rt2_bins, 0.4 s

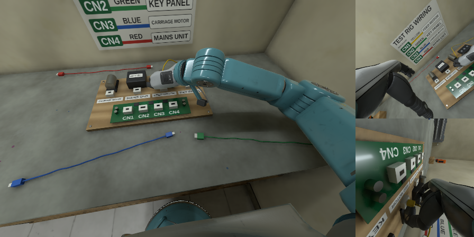R 613 -9 840, 77 2 -64, -1 100 1, 11, tips 17 28 106, 18 65 108, 6 43 68. L 475 216 1105, 0 0 -100, -100 0 0, 96, tips 15 12 123, 21 -106 124, 4 -106 125. Base. Camera 238 -11 1140, 56 -8 -83, -15 -99 0

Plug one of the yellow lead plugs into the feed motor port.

0 128 128 133 126 134 127 225 128 128 128 128 128 128 128 128 131 128 128 128 128 128 128 0 128 128 128 128 128 128 128 128 128 128 128 128
